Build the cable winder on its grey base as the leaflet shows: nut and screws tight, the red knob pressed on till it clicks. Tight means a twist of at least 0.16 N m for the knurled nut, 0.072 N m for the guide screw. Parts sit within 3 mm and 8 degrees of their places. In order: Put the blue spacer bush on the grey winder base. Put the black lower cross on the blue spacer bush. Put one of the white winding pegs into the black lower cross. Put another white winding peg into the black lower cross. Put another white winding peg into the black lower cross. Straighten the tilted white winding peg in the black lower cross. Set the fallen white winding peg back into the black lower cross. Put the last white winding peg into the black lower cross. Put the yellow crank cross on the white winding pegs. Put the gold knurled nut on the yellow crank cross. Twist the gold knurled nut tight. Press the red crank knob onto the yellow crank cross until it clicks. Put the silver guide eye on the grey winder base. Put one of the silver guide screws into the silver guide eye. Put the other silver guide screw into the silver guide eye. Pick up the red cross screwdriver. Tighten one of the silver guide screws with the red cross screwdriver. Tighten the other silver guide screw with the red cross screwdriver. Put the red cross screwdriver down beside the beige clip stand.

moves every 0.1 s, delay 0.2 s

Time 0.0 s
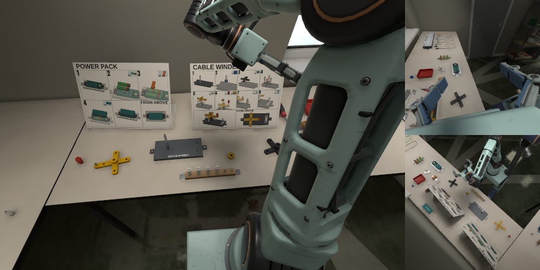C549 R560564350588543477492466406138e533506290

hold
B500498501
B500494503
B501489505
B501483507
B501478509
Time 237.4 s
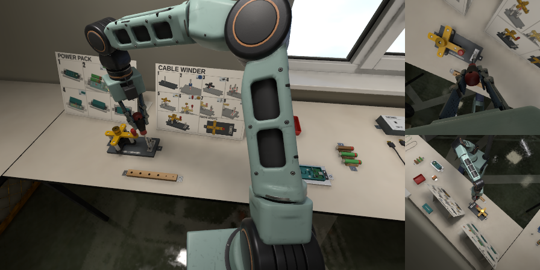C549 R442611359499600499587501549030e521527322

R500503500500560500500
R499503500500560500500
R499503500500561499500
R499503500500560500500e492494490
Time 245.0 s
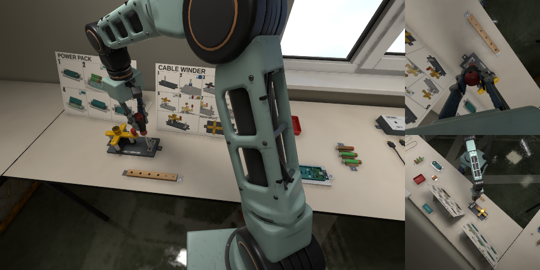C549 R443612358499600499435499424030e508517306

R500503500501560499500
R500503500501561499500
R500503501500561499500
R500503501500561499500
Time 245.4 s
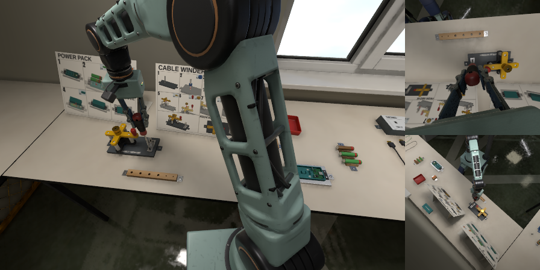C549 R442612358499600499400499504030e504516302

R500503500500560499500
R500503500500560499500
R500503500500560499500
R500503500500560499500
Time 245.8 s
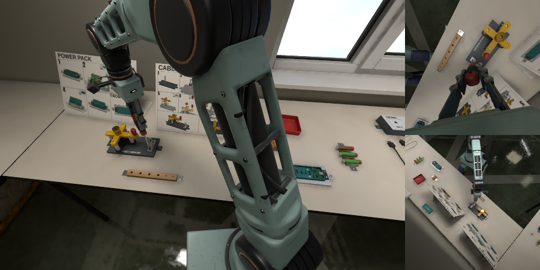C549 R442612359499600499441500581030e500516298

R500503500500560499500
R500503500500561499500
R500503500500556499500e494501496
R500503500500536500500
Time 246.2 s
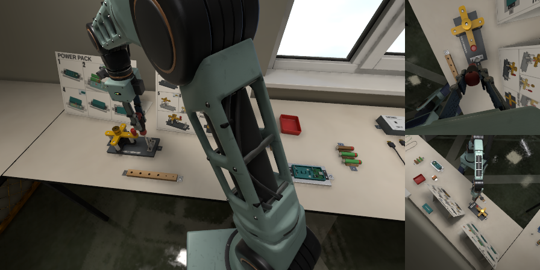C549 R442612359499600499526501597030e497515295

hold
R500503500500503500500
hold
hold
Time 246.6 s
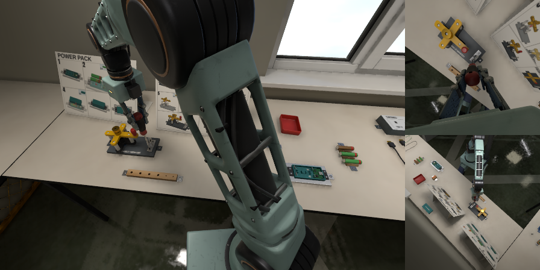C549 R442612359499600499563501577030e495515294

R500499500
R499496500500496500500
R499496500500477500500
R500498500500456500500
R500499500500446500500
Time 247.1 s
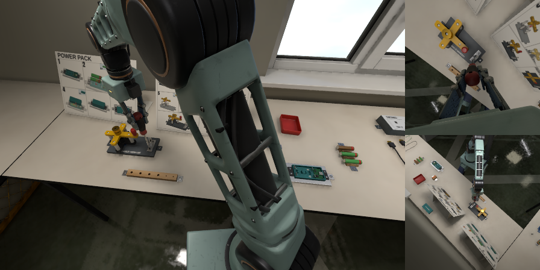C549 R442611359499600499562501579030e496515293

R500499500500443501500
R500500500500444501500
R501500500500445501500
R501500500500444500500
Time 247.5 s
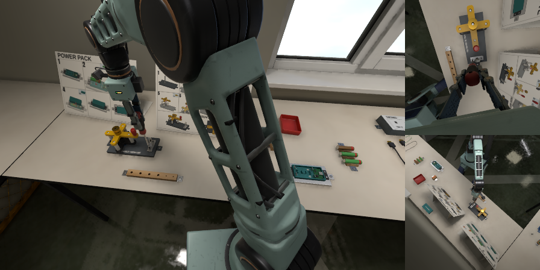C549 R442610359500600499491501600030e498515296

R500499500500443500500
R500500500500444501500
R501500500500445501500
R501500500500443501500
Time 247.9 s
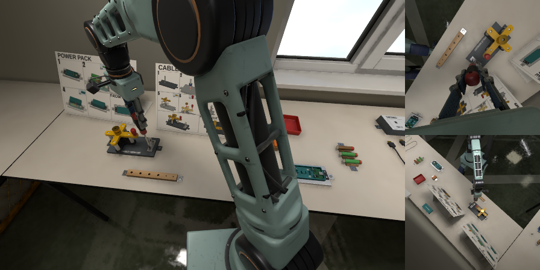C549 R442610358500600499419501558030e501516299

R500500500500444500500
R500500500500444500500
R500499500500444501500
R500499500501443501500
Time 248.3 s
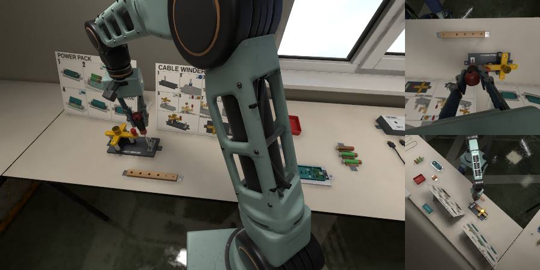C549 R443611358500600499403500477030e505516302

R500500500501443500500e510503510
R500501500500444500500
R500501501500444500500
R500499500500444501500
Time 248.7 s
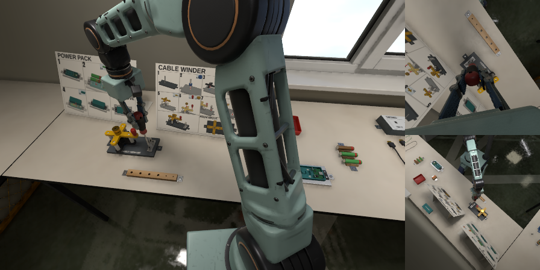C549 R443610358500600500453500412030e509517305

R500499500500444500500
R500500500500444500500
R499501500500447500500
R500504500500467500500
